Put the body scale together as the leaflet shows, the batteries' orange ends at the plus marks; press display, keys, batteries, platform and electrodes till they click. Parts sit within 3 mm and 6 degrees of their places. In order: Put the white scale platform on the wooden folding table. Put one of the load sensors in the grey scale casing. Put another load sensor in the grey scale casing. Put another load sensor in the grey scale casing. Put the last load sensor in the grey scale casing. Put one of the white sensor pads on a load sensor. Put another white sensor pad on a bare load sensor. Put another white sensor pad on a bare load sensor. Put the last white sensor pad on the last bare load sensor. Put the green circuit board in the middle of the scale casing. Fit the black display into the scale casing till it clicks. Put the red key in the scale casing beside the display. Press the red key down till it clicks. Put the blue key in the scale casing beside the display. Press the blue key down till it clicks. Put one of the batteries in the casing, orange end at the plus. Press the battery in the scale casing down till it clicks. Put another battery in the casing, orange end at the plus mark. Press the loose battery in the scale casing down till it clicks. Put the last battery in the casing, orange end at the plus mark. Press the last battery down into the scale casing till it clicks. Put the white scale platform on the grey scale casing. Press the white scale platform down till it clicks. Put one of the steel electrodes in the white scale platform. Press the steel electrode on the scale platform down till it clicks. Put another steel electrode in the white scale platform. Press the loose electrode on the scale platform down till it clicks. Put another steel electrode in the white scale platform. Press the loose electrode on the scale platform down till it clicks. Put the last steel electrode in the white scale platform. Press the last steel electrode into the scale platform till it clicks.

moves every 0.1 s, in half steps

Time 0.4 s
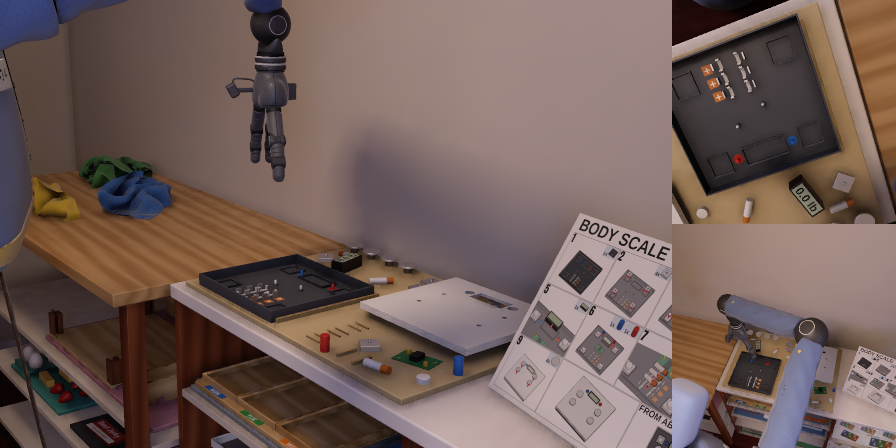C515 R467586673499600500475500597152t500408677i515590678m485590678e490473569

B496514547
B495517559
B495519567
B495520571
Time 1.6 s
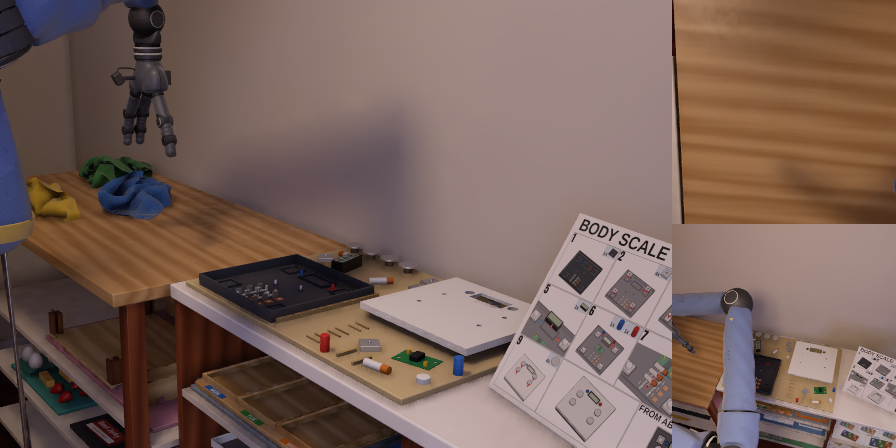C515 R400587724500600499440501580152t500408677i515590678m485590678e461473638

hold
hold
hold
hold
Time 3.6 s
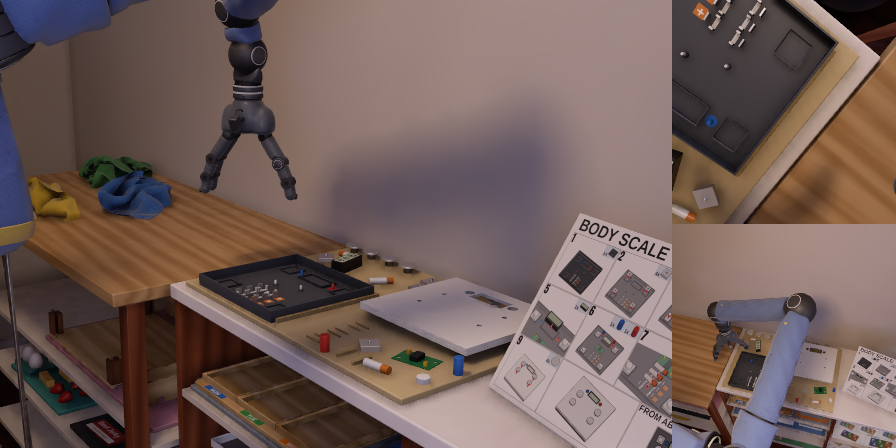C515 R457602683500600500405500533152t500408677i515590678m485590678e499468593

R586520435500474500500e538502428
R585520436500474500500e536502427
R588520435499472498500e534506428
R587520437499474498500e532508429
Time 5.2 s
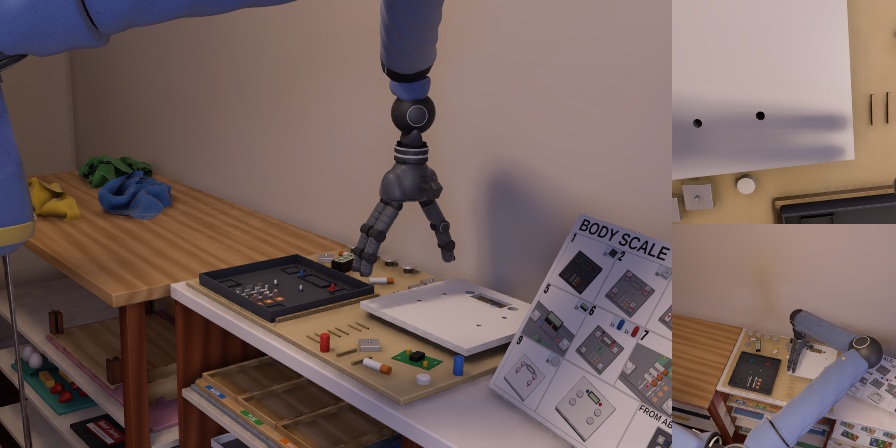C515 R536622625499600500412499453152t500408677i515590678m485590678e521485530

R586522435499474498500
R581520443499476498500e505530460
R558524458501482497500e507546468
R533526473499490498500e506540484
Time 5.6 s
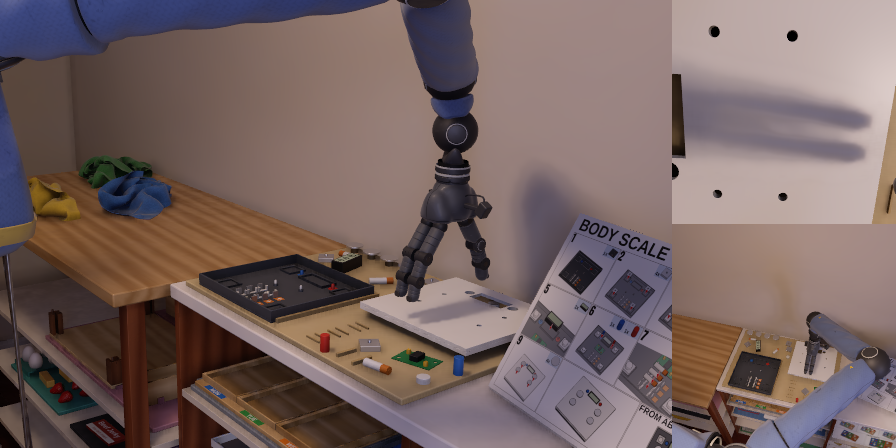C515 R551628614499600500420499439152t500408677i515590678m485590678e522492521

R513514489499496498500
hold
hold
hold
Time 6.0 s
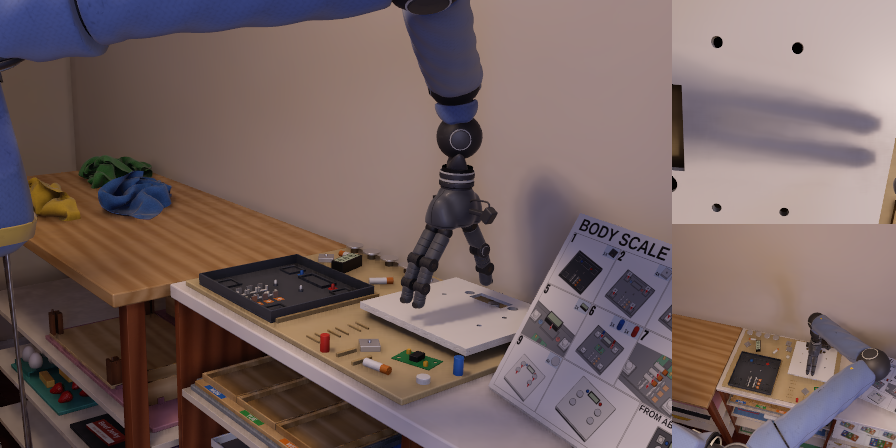C515 R552629613500600500421500439152t500408677i515590678m485590678e522494520

R496498500
hold
R496496500
R494494501
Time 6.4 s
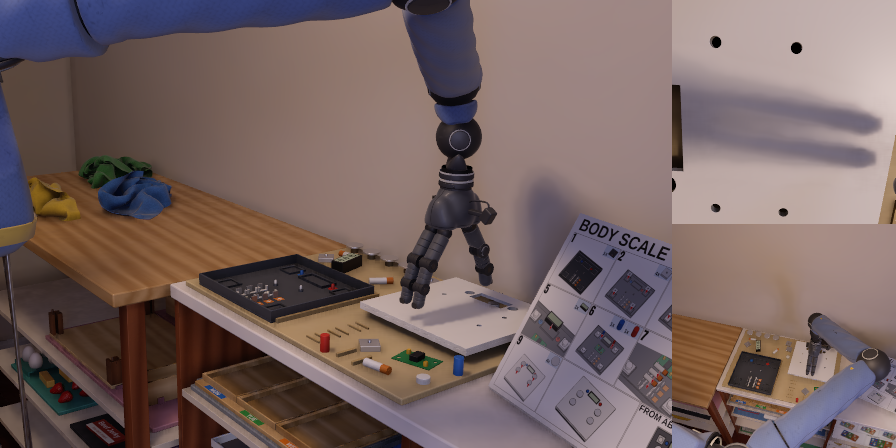C515 R552629613500600500421500439152t500408677i515590678m485590678e522494520

hold
R495496503
hold
hold
Rt500499499i500501499m500501499
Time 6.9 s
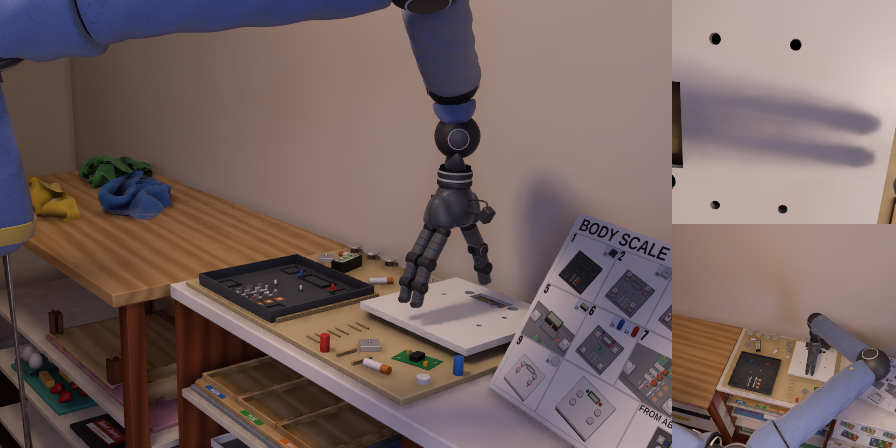C515 R551629614500600500421500439152t500408677i515590678m485590678e522494520

Rt500493496i500507496m500507496
Rt500483489i500517490m500517490
Rt500477483i500524485m500524485
Rt500480484i500522486m500522486
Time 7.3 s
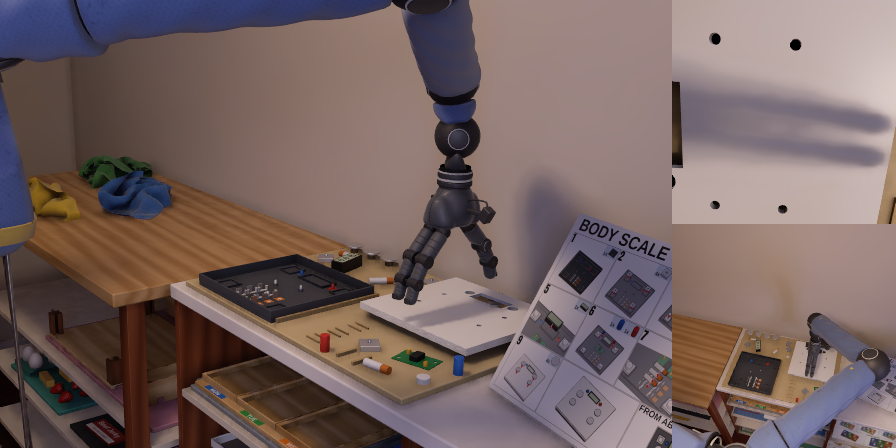C515 R551629614500600500421500439152t500390664i515609667m485609667e522494520

Ri500514490m500514490
hold
hold
hold
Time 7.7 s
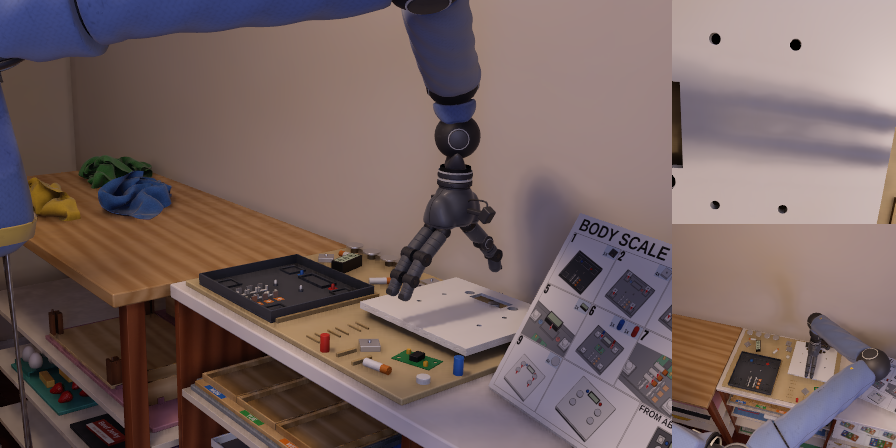C515 R551629614500600500421500439152t500381657i515618660m485618660e522494520

R499518494t500505505i500494503m500494503
R499540489i500494503m500494503
R499548489500502500500t500505505i500494503m500494503
R498542496t500506505i500495504m500495504
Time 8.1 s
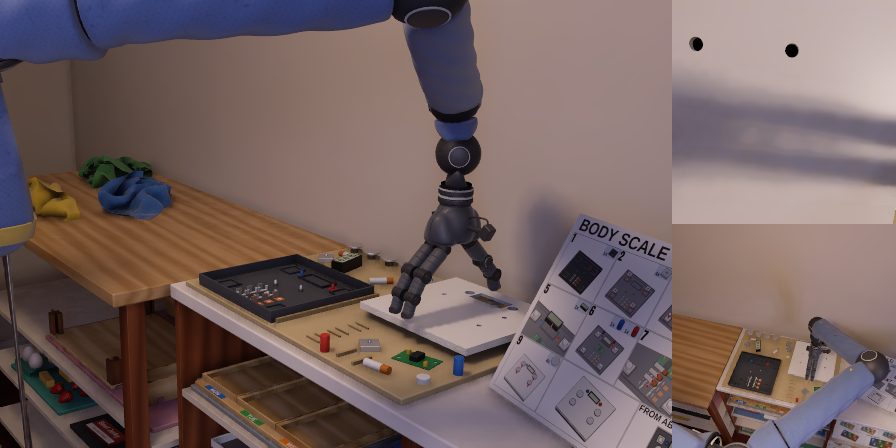C515 R552637612499600500421499439152t500386662i515612663m485612663e523498520

R498532501t500504503i500497502m500497502
R496524500t500510506i500492504m500492504
R497510499t500504502i500496502m500496502
R497502499t500499500i500500501m500500501
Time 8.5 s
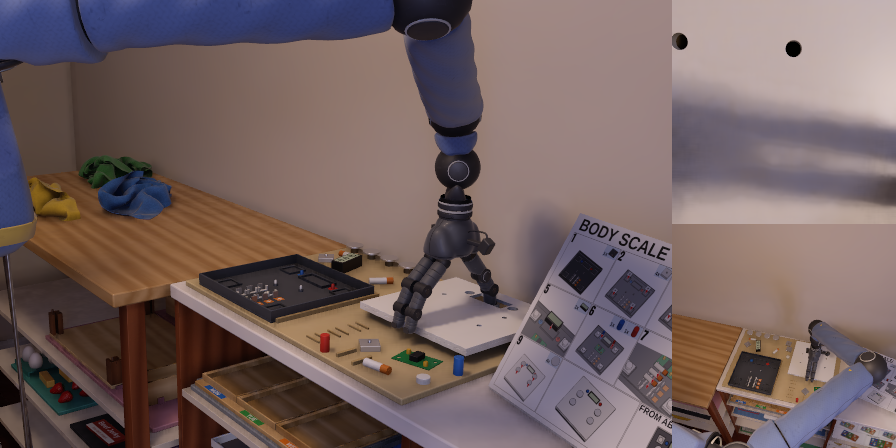C515 R552642612499600500421499439152t500394667i515606667m485606667e523501521

Rt500496498
Rt500500501i500499502m500499502
Rt500510508i500489508m500489508
Rt500512508i500486509m500486509
Rt500514509i500486509m500486509
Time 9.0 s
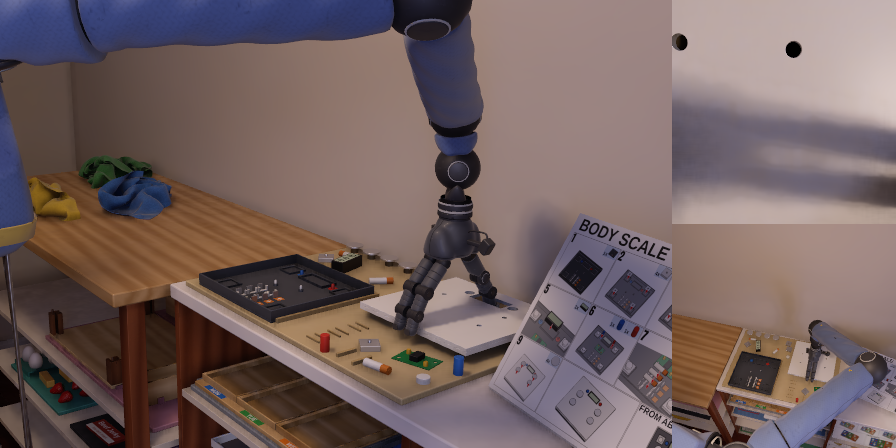C515 R552642612499600500421500439152t500396670i515603671m485603671e523501521

Rt500508503i500494502m500494502
Rt500521509i500485506m500485506
Rt500534512i500474509m500474509
Rt500538512i500470510m500470510
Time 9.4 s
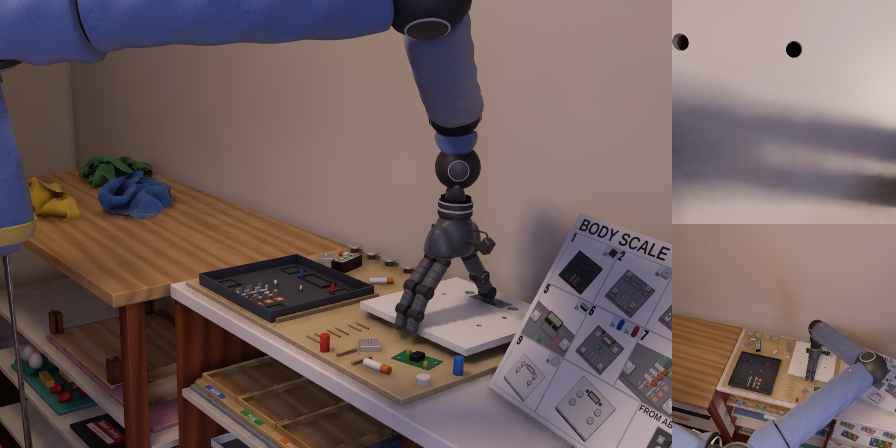C515 R552642612500600500421500439152t500399671i515602672m485602672e523501521

Rt500538512i500469510m500469510
Rt500538512
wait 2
R496484502
R495470503
R485456514e498478505
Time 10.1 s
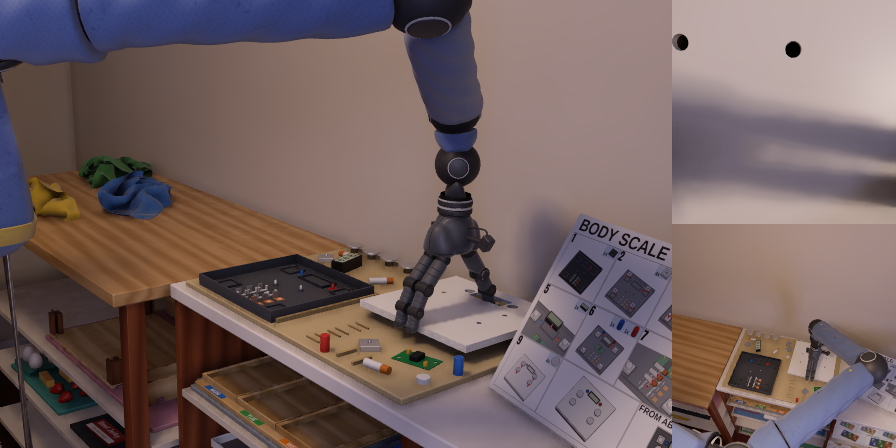C515 R552640612499600500421500439152t500399671i515601672m485601672e523500521

R468452529e498474514
R443460552e500486536
R423482566e500500555
R415492577e500506564
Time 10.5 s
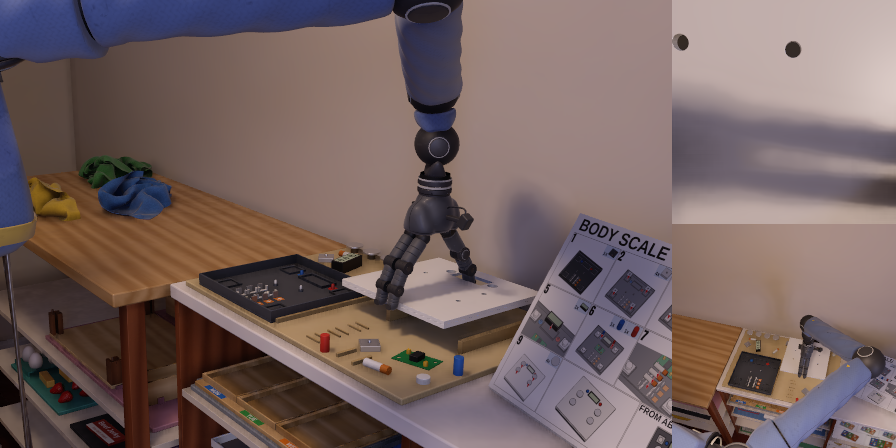C515 R541633622500600500420500439152t500399671i515601672m485601672e523496527

R417496576e499508563
R417494576e497508571
R416494574e495510572
R416492574e493512572
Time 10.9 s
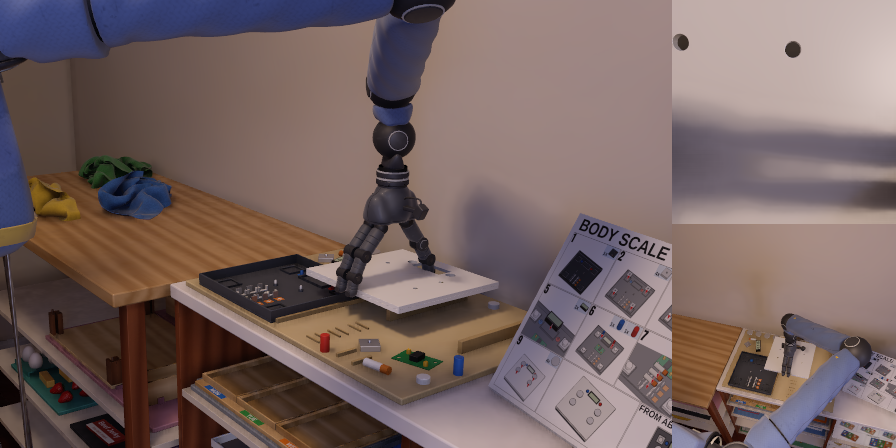C515 R526634636500600499420499440152t500399671i515601672m485601672e522497542

R416494574e490510576
R416494579e489512577
R417496576e485512579
R416496574e482508578
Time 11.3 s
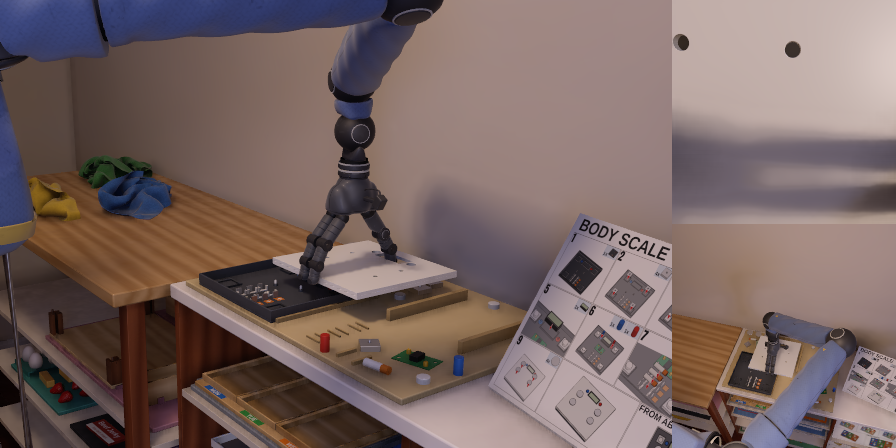C515 R509634652500600499420499440152t500399671i515601672m485600672e520499558

R417494576e478508582
R417492576e477512580
R416494574e473514582
R416494574e471512581
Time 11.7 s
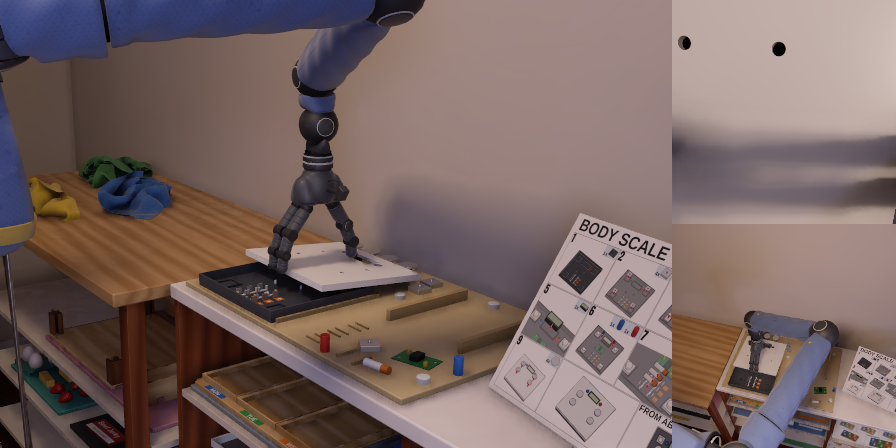C515 R490633671500600500420500440135t500424681i515582679m485582679e515500576

R416504574t500484496i500509499m500509499e467518583
R417502576e462516586
R432498562
R464496531
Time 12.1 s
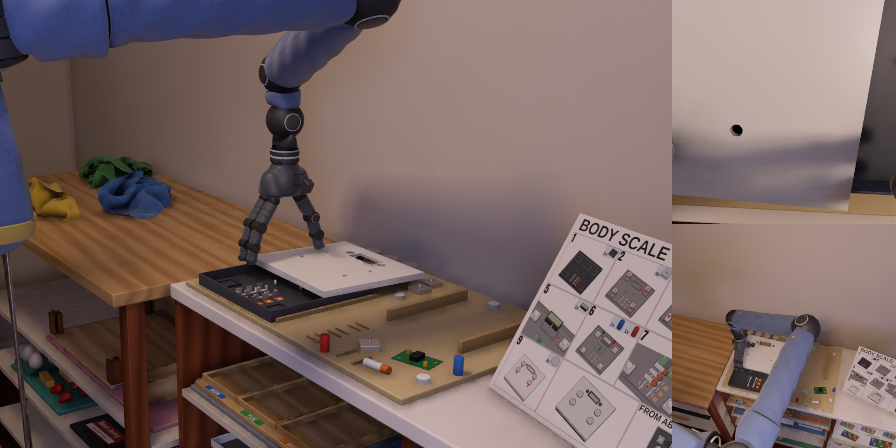C515 R474634686500600499420500439152t500410677i515589678m485589678e507502594

hold
hold
R514494488500500500500t500494497i500506497m500506497
R534492479498502501500t500486491i500514491m500514491
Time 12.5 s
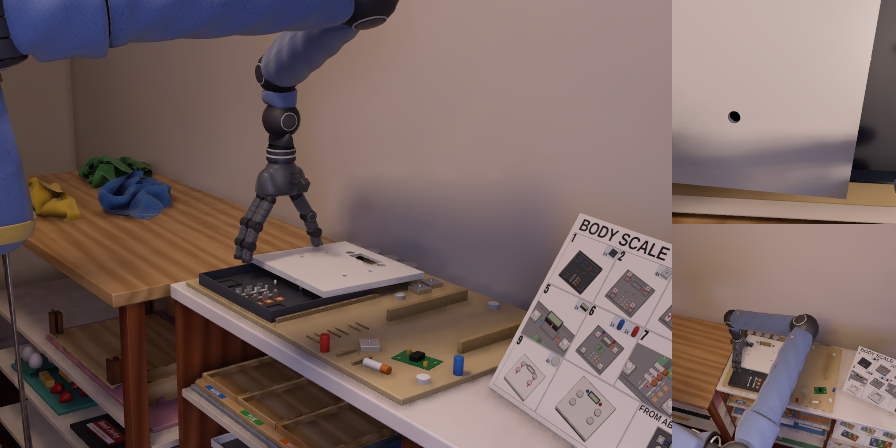C515 R474633686500600500420500439152t500407676i515592677m485592677e507502593

R554488465t500484489i500517489m500517489
R567486456498502501500t500488491
R571484454498502501500
R566486457498502501500i500502498m500502498e519490453
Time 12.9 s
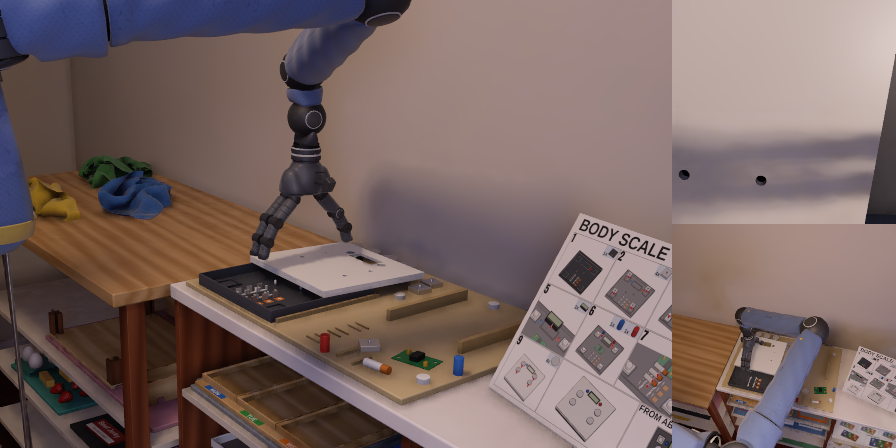C515 R488631677499600499420498441152t500391665i515608667m485608667e512500582

R549490467498502501500e514492464
R531492481e510496475
R513494491e503500492
R503496496
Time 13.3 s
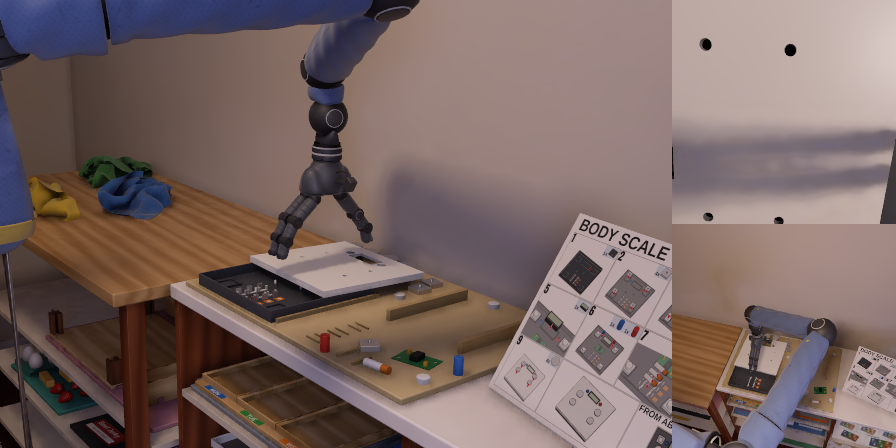C515 R496630672498600498419497441152t500390665i515608666m485608666e515498577

hold
hold
hold
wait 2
R499496498
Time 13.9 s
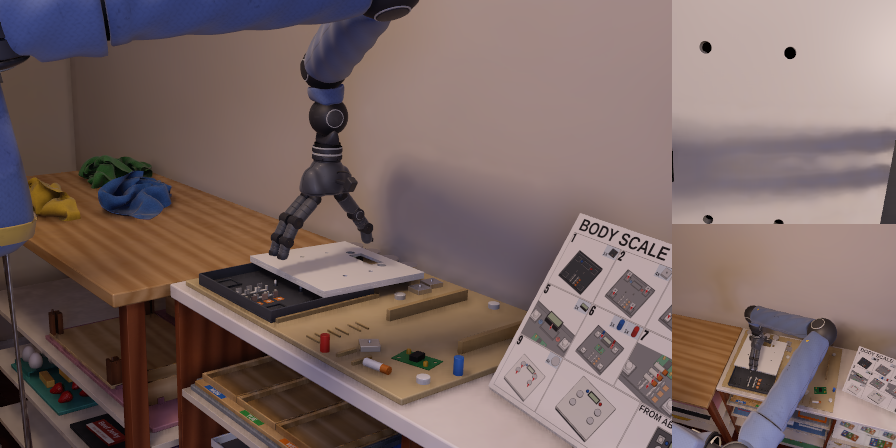C515 R496630672498600498419497441152t500390665i515608666m485608666e514498576

hold
hold
hold
R496516502
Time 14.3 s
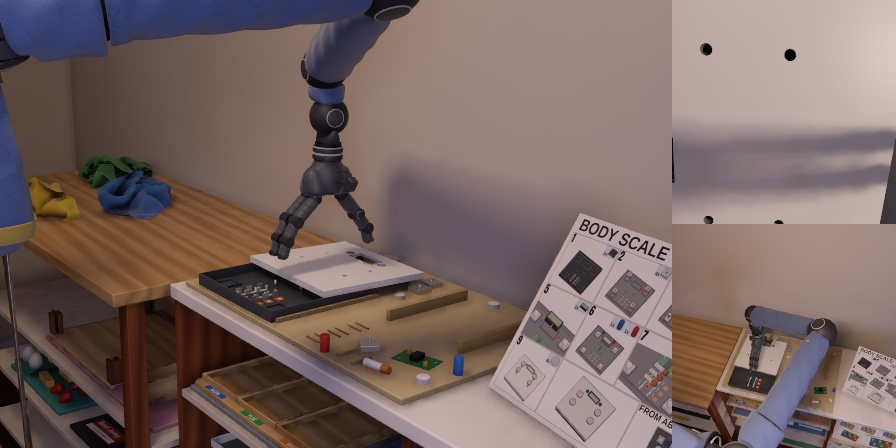C515 R496630672498600498419497441152t500390665i515608666m485608666e515498576

R496532502
R496540500
R496534502
R496528502
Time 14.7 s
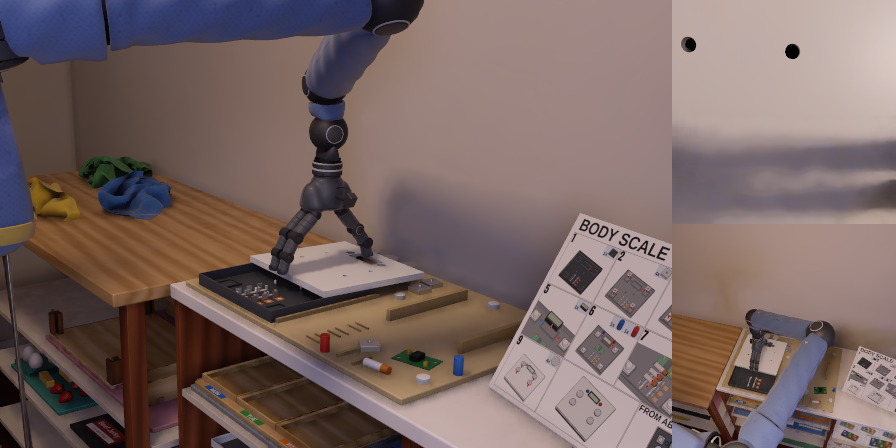C515 R496637672498600498419497441152t500390665i515608666m485608666e515503578

R498520501
R497510499
R496502500
hold
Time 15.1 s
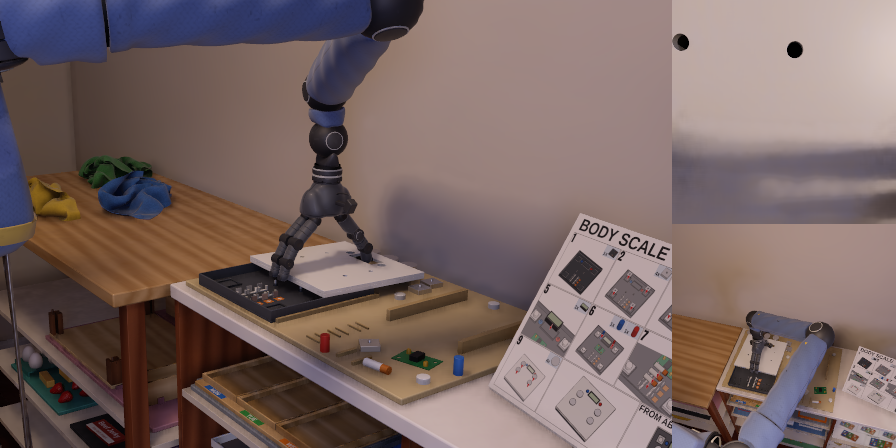C515 R496641672498600498419497441152t500390665i515608666m485608666e515505578

Rt500503503i500497503m500497503
Rt500511508i500489508m500489508
Rt500512508i500488508m500488508
Rt500513508i500487508m500487508
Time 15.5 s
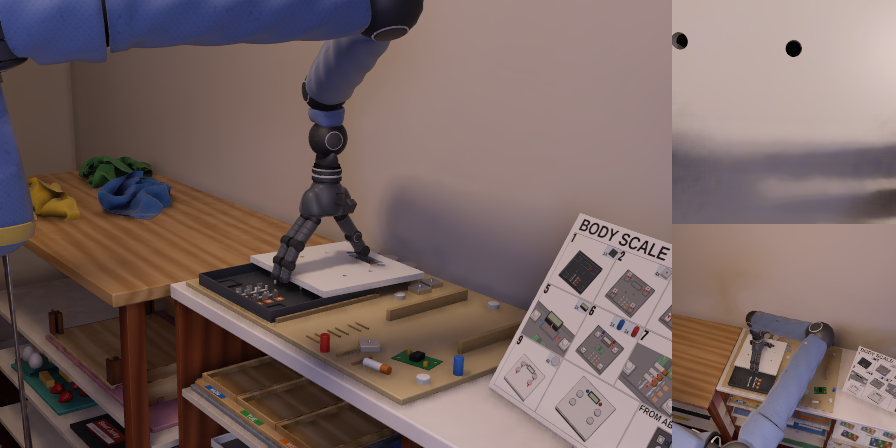C515 R496640672498600498419497441152t500397670i515602671m485602671e515505578

Rt500506503i500495502m500495502
Rt500519508i500486506m500486506
R498500501500500500500t500532511i500475509m500475509
Rt500536512i500471510m500471510
R497500499t500537512i500470511m500470511
hold
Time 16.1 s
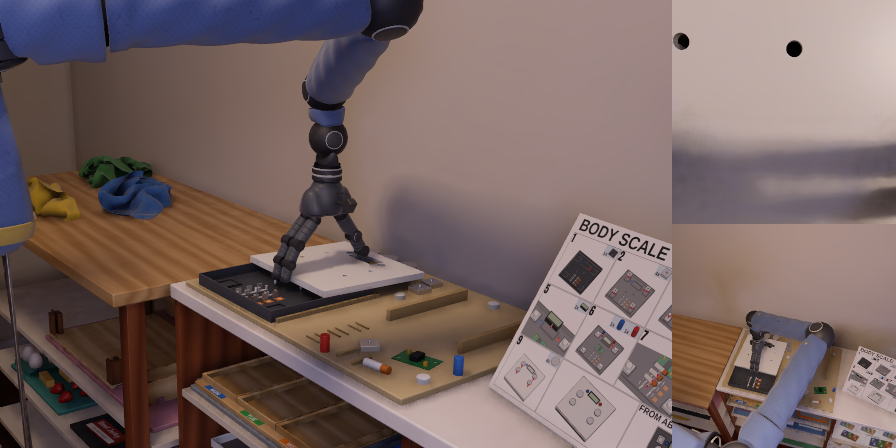C515 R496640672498600498419498441152t500399671i515602671m485601672e515505578

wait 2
R497490499
R497478499
R497466499504498498500
R496460497505496496500
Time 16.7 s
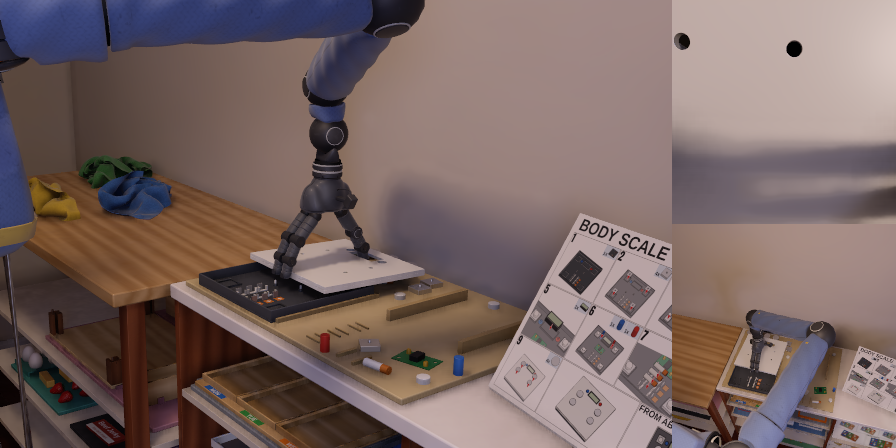C515 R496637672498600499419498441152t500399671i515601672m485601672e515503576

R496466497503496496500e501478493
Re497488504
hold
hold
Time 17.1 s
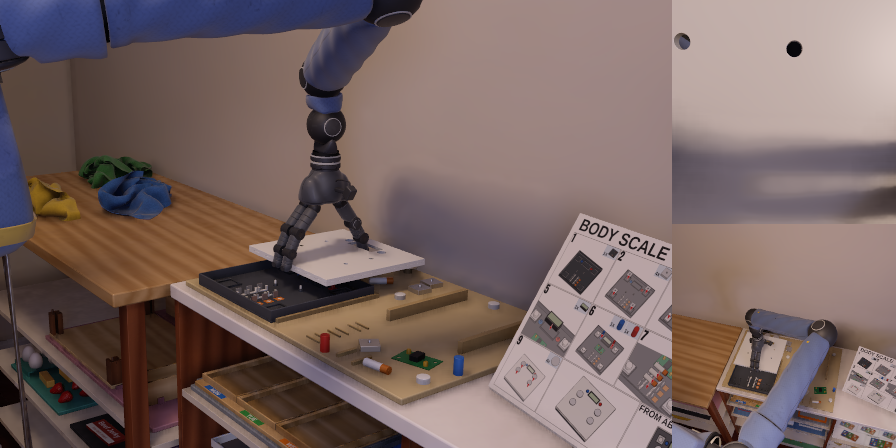C515 R496634671500600500420500439152t500399671i515601672m485601672e515500576

hold
hold
R477494516
R455494535
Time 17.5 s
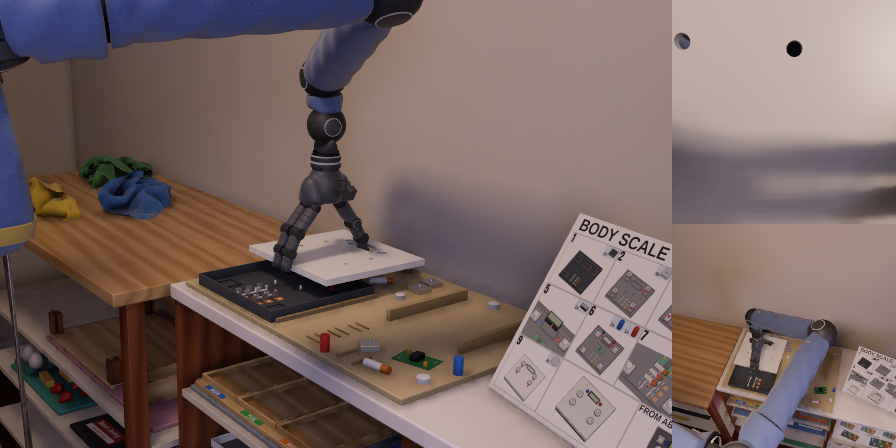C515 R495634672499600500420499440152t500399671i515601672m485601672e515500577

R434494552
R428496558501500497500t500535511i500469510m500469510
R423496562e469510569
R423494562e465508570
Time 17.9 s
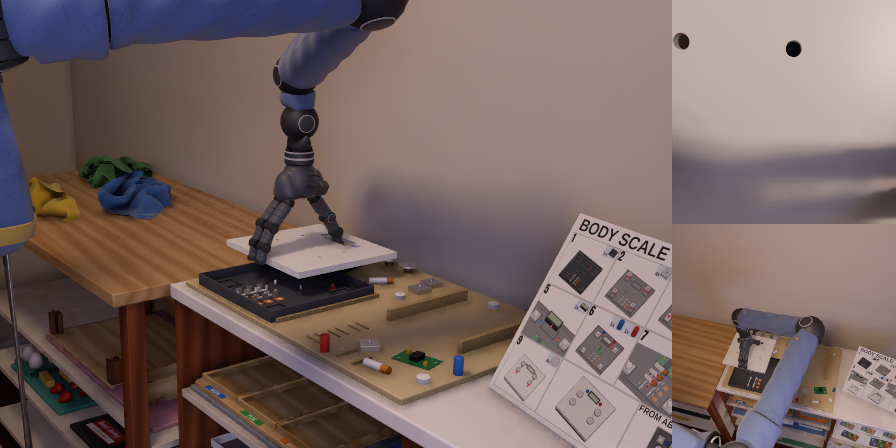C515 R481634684500600500420500440152t500398671i515600672m485600672e509502590

R423492562e463506569
R424496559i500472510m500472510e462512568
R423496560e456512570
R423494560e454510569
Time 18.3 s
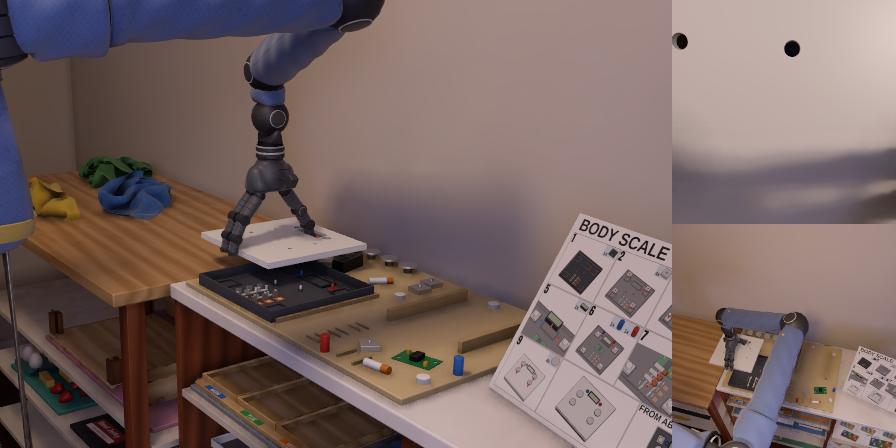C515 R467634696500600500420500440152t500398671i515600672m485600672e501504605

R422494563e451512568
R423494562e453514563
R424496559e450514562
R425494561e443512566
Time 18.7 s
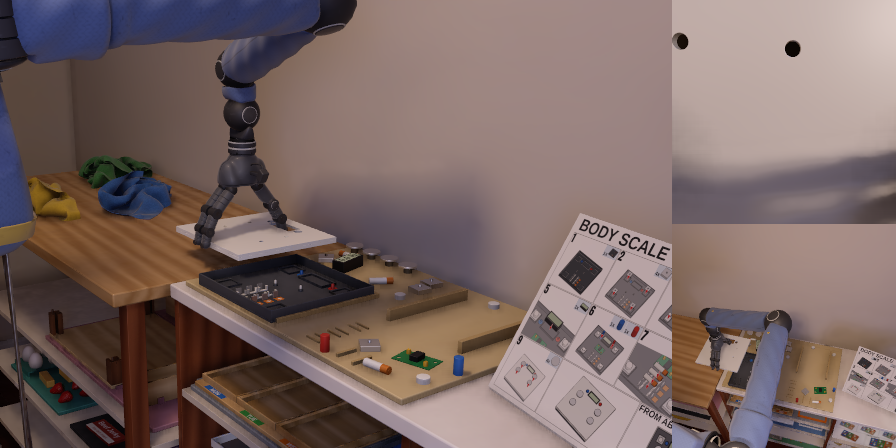C515 R449634711500600500420500440152t500398671i515600672m485600672e490506619

R425494561e439514566
R423498562e438512564
R428506558e440516559
R437516549
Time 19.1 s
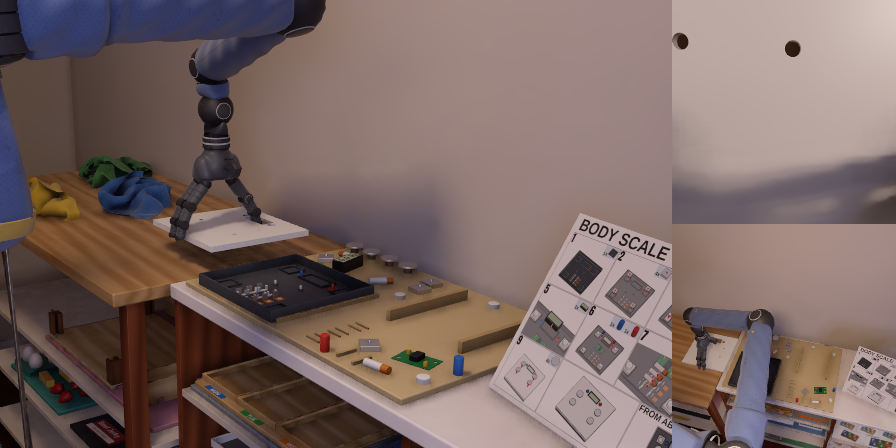C515 R434634724500600500420500440152t500398671i515600672m485600672e477508633

R459540529
R482552513
R496548502
R499530498
